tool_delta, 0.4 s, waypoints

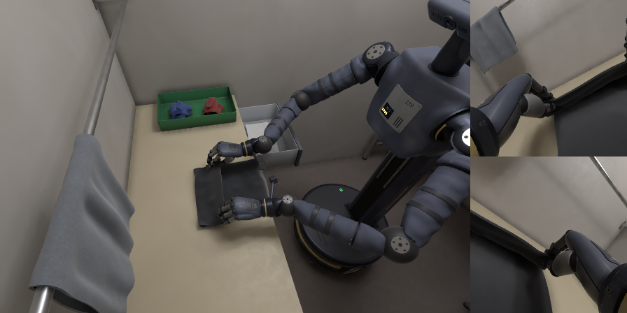R -92 777 614, -70 70 -12, -69 -71 -14, 0, tips 16 40 123, 22 52 126, 4 51 125, -13 47 122, -28 49 110. L -40 775 407, -72 69 5, 69 71 14, 0, tips 14 -39 125, 22 -52 126, 5 -48 126, -13 -47 122, -27 -49 109. Base. Camera 1636, 0 76 65, 100 0 0

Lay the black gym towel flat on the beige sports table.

R500469495499500500500t504533483i497477489m500490494r500500500l500500500 L500533495501500500500t506462479i496522489m500512494r500499500l500500500 B499500500
